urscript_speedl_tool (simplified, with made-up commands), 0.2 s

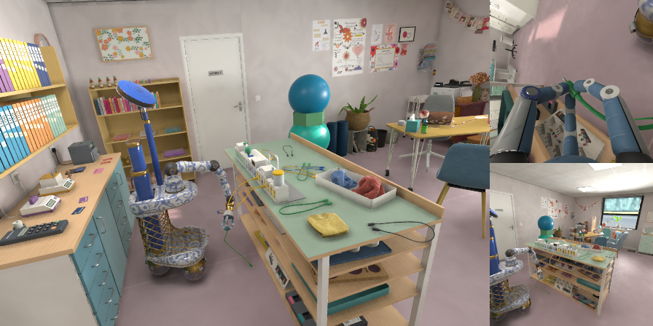R -246 1225 1766, -13 57 -81, 8 82 57, 12, tips 0 -12 144, 14 5 145, -13 5 146. Base. Camera 1660, -3 36 93, 100 8 0

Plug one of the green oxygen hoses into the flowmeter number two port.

speedl(in_tool([0.003, -0.070, -0.049, 0.00, 0.00, 0.00]), a=5)
rq_move(255)
set_thumb([0.000, 0.000, 0.000])
set_index([0.000, 0.000, 0.000])
set_middle([0.000, 0.000, 0.000])
set_base([0.000, 0.000, 0.00])
